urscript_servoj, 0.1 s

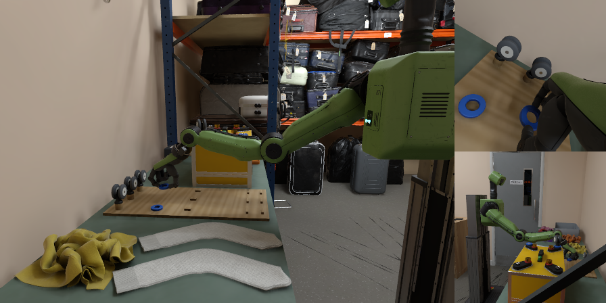R joints 52 6 51 -66 6, 741 -229 50, 0 0 -100, 99 -17 0, 20, tips 17 22 106, 17 71 107, 6 44 65, -10 42 57. Torso joints 674. Base. Camera 447 727 391, 7 -98 -20, -100 -7 0
servoj([0.9026, 0.1043, 0.8902, -1.1516, 0.1056])
rq_move(203)
set_thumb([0.017, 0.022, 0.106])
set_index([0.017, 0.071, 0.107])
set_middle([0.006, 0.044, 0.065])
set_ring([-0.010, 0.042, 0.057])
set_torso([0.674])
set_base([0.000, 0.000, 0.0000])

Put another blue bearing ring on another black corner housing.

servoj([0.9035, 0.1046, 0.8952, -1.1575, 0.1055])
rq_move(243)
set_thumb([0.018, 0.028, 0.104])
set_index([0.018, 0.065, 0.106])
set_middle([0.006, 0.045, 0.063])
set_ring([-0.010, 0.043, 0.056])
set_base([0.000, 0.000, -0.0003])
